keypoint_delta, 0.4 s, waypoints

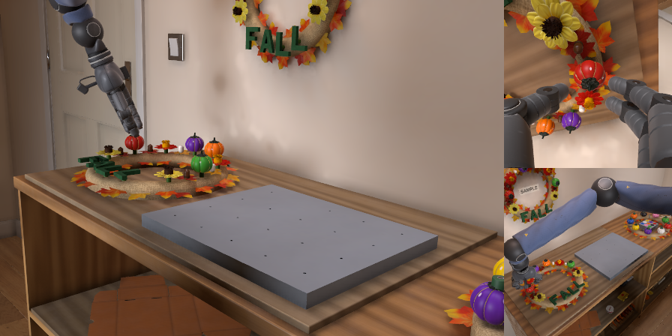R -311 248 1433, 38 92 12, -25 -3 97, 52, tips 0 -38 177, 15 37 178, -15 36 178. Camera 372, 1 24 97, 100 -3 0

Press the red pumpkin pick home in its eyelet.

R485502493493499527507501472t500514500i500488500m500488500
